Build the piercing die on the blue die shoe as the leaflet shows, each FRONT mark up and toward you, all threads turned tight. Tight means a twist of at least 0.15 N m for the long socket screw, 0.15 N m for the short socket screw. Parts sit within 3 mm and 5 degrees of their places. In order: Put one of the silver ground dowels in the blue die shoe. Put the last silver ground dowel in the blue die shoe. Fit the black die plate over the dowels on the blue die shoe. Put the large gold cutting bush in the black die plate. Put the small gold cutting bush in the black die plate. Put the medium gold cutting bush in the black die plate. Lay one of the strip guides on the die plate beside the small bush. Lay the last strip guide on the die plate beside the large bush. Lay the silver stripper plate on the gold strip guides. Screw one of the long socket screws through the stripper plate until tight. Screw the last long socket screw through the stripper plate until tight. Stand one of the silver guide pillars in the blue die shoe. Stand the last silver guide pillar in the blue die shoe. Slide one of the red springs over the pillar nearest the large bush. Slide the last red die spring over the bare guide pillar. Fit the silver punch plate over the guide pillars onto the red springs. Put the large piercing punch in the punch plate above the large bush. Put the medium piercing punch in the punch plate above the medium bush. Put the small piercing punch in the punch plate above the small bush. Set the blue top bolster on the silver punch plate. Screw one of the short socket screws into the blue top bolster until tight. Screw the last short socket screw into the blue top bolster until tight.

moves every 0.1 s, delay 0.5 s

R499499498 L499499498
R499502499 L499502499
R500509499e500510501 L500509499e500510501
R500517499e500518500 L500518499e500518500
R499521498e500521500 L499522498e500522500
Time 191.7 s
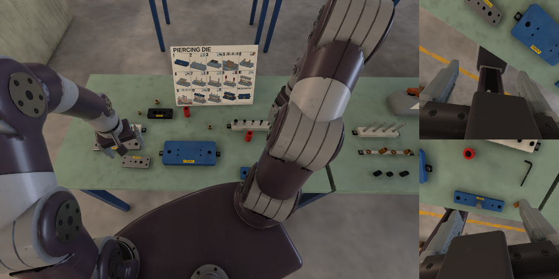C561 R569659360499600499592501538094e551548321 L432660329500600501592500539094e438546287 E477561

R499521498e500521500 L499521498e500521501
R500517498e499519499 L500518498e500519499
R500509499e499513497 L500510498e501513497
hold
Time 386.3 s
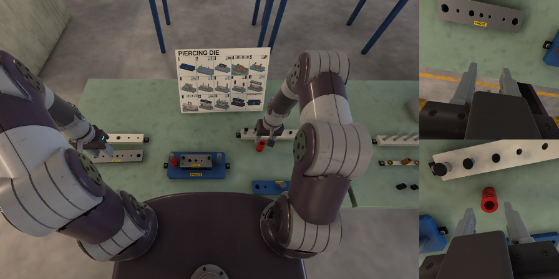C561 R560697355500600500600500499048e556576328 L406671330501600500600499501039e427555299 E499561

hold
L501499499
hold
R500499500
hold
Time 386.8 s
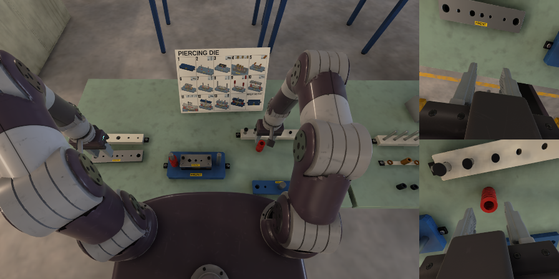C561 R559697355500600500600500499048e555576328 L406671330500600500600500501039e427555299 E499561

R500504499
R500514499
R500520499
R500520498
R500514499
R500506498
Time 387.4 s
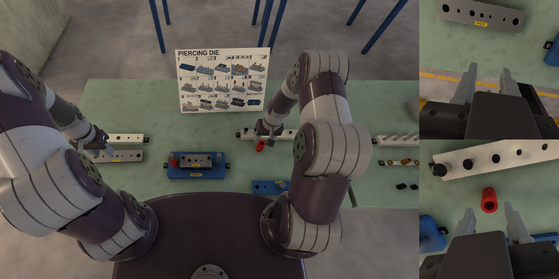C561 R559698356500600500600500499048e555576328 L406671330500600500600500501039e427555299 E499561

hold
hold
R501499499500500500460
R501499500500500500460
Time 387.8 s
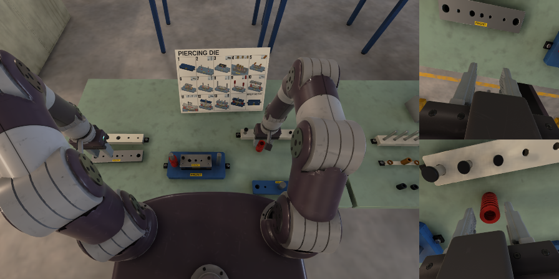C561 R559705355500600500600500499048e556582330 L406671330500600500600500501039e427555299 E499561

R500500500500500500460
hold
hold
hold
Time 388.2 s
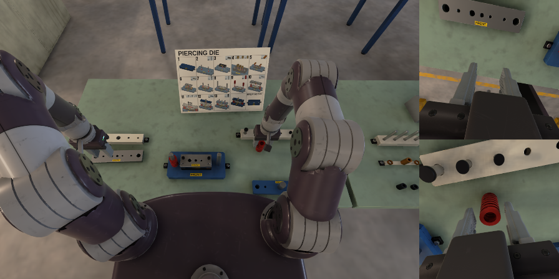C561 R559706355500600500600500499048e556584331 L406671330500600500600500501039e427555299 E499561

R500487499
R498472498
R492460495500502500500
R484453492500504500500
R474452488499504500500
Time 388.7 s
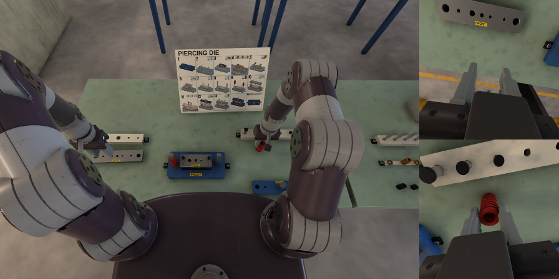C561 R559706356500600500600500499031e556584331 L406671330500600500600500501039e427555299 E499561

R467458484499505501500
R460464482500506501500
R456471480500506501500
R452477478499507501500
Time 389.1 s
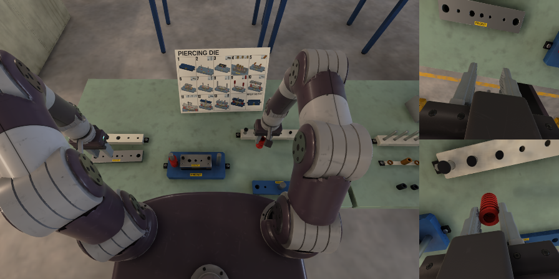C561 R556693354500600500600500497031e554574327 L406671330500600500600500501039e427555299 E499561

R451482477499507501500
R451488477499507501500
R453495478500507501500
R466504484500506501500
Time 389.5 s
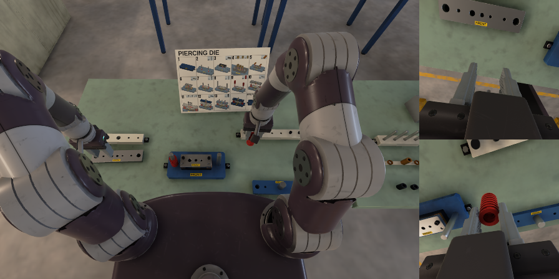C561 R541676348501600501599499488031e545558316 L406671330500600500600500501039e427555299 E499561

R480510490499504502500
R492508495
hold
R501499499
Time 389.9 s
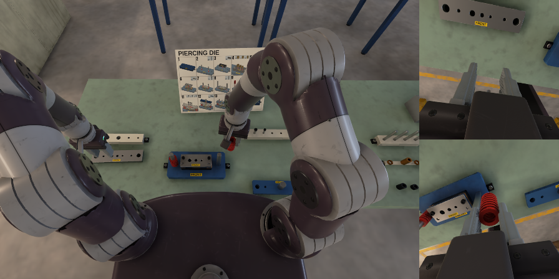C561 R520670339501600500597499478031e533552307 L406671330500600500600500501039e427555299 E499561

hold
R500499499
R500502499
R500505498
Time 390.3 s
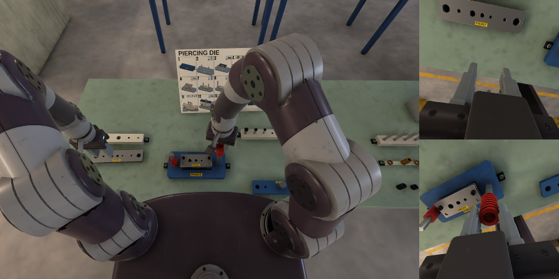C561 R512673335500600499596500473031e527554306 L406671330500600500600500501039e428555299 E499561

R500505498
R500504499 L501499499
hold
hold
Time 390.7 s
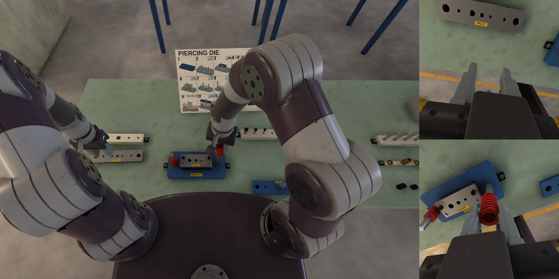C561 R512673335500600499596500473031e526554306 L406671330500600500600500501039e427555299 E499561

hold
hold
hold
R502499498
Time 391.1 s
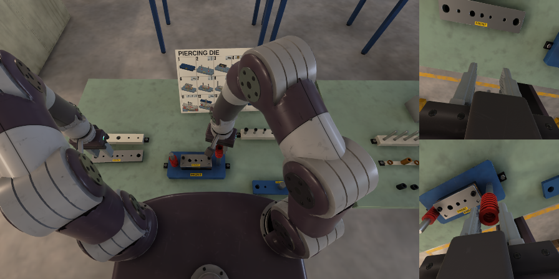C561 R511675335500600499596500473031e525556307 L406671330500600500600500501039e427555299 E499561

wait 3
R501512499
R501525499
R501530499
R501530500501500500500
R501531499
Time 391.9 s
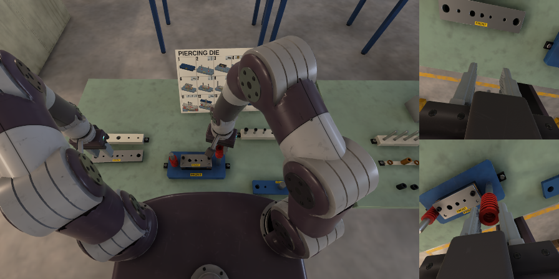C561 R512675335500600499596500473031e525555307 L406671330500600500600500501039e427555299 E499561

R501530498
R501524498
R501516499
R501508499
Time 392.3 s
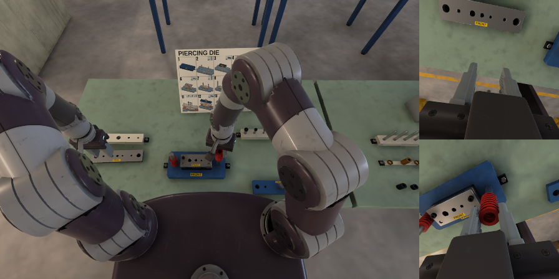C561 R512685335500600499596500473031e523562312 L406671330500600500600500501039e427555299 E499561

hold
hold
R501500498500500500510
R501500498500500500508
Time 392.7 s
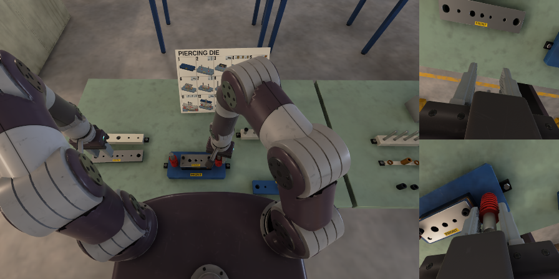C561 R512698335500600500596499473031e520573318 L406671330500600500600500501039e427555299 E499561

hold
hold
hold
hold
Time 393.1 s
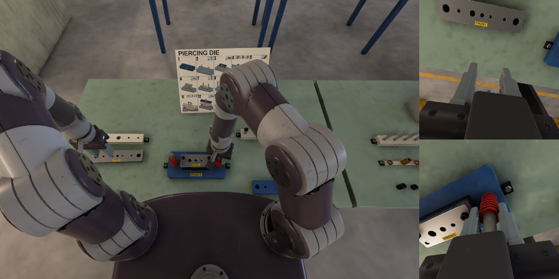C561 R512700335500600500596500473031e519575319 L406671330500600500600500501039e427555299 E499561

R501490500 L499502503500487500533
R501480500 L497505508500473500500
R501477499 L495509513500463500500
R501477499 L493514516500457501500
R500477500 L492519518500455501500
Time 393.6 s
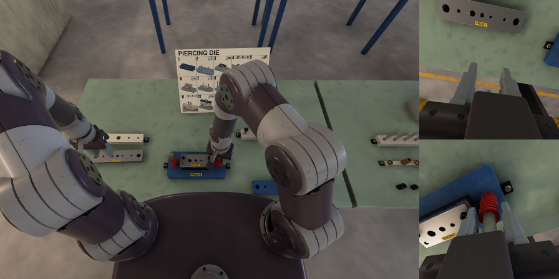C561 R512700334500600500596500473039e519575319 L406671330500600500600500501039e427555299 E499561

R502476499 L492523518500455501500
R507473499 L492529518500455501500
R515470499500498500500 L493535517501455501500
R531470498499496500500 L495543514501459501500
